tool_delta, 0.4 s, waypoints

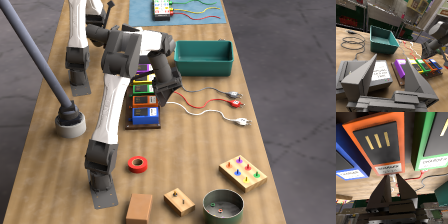R -47 1102 1630, 30 95 -1, -5 2 100, 17. L -159 1001 1965, 92 14 -36, -33 -15 -93, 75. Camera 1950, -1 57 82, 100 2 0

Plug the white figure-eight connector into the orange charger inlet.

R500500501500500500523 L500500500
